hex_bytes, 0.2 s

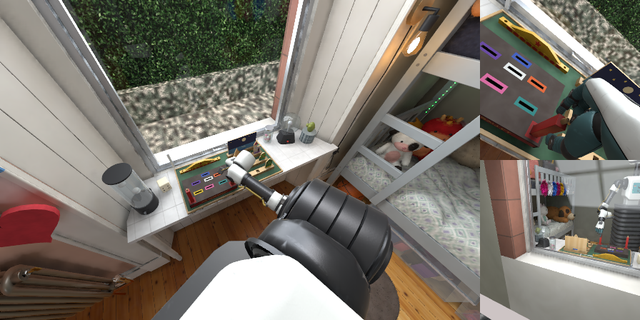R -45 696 505, -1 100 -4, -47 3 88, 19, tips 15 23 124, 16 71 125, 7 44 68, -10 41 60, -22 40 54. Base. Head -47 49. Camera 1549, 0 75 66, 100 0 0

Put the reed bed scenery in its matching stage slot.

800800800800800800CC98008008008008008007FA7F482A80180882E7FF801812800800800800800
